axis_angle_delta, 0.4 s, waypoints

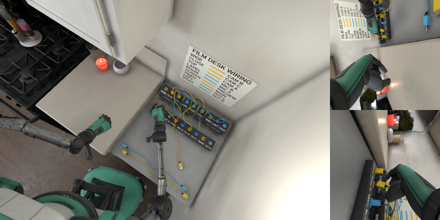R 655 -247 65, 71 -33 -63, 56 80 22, 16, tips 15 25 124, 15 69 125, 7 44 74, -10 41 66, -21 39 59. L 476 47 134, 61 43 -67, -58 82 0, 10, tips 15 -29 124, 15 -64 126, 6 -44 74, -10 -40 66, -21 -39 59. Base. Camera 285 -280 1028, 36 2 -93, 27 -96 8

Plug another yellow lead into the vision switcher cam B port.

right position: -0.2 0.1 -0.2; rotation: -0.89 -0.40 -0.21 0.2; gripper: 1.3; thumb: 0.1 0.3 0.0; index: 0.0 -0.3 0.0; middle: 0.0 0.0 0.0; ring: 0.0 0.0 -0.1; little: 0.0 0.0 0.0
left position: 0.0 0.0 0.0; gripper: 1.0; index: 0.0 0.0 0.0; middle: 0.0 0.0 0.0; ring: 0.0 -0.2 -0.1; little: 0.0 -0.1 -0.1
base: 0.0 0.0 0.0
